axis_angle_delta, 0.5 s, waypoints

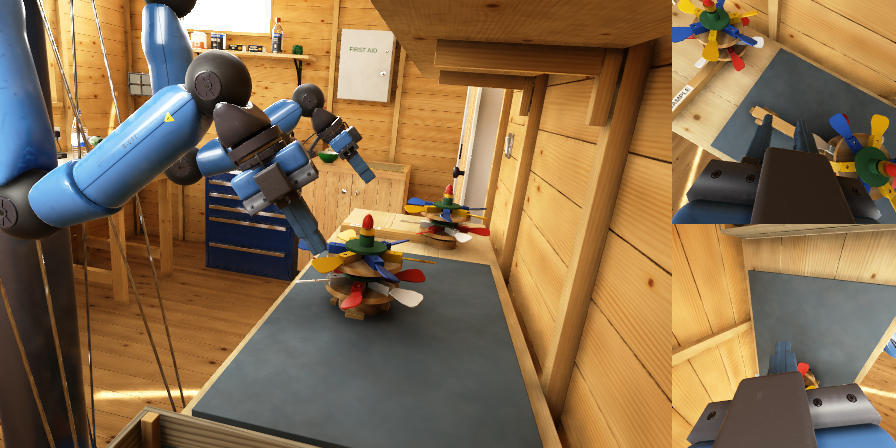R 527 -170 250, 55 12 -83, -80 -23 -56, 0. L 505 370 255, 64 23 -73, 34 -94 0, 33. Base. Camera 660 -696 432, -20 94 -27, 97 22 8

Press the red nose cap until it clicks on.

right position: 0.4 9.5 -0.4; rotation: -0.35 0.13 0.93 34.0
left position: 0.0 0.0 0.0
base: 0.0 0.0 0.0
